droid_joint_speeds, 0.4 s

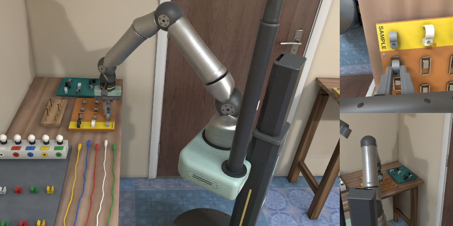R joints -15 38 -7 103 6 39 -122, 551 86 48, 0 -1 -100, 80 60 0, 13. Torso joints 458. Base. Camera -283 1067 866, 40 -75 -53, -85 -52 8

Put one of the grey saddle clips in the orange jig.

[0.00, 0.01, 0.00, 0.00, 0.00, -0.01, 0.00, 0.94, 0.000, 0.000, 0.000, 0.000]
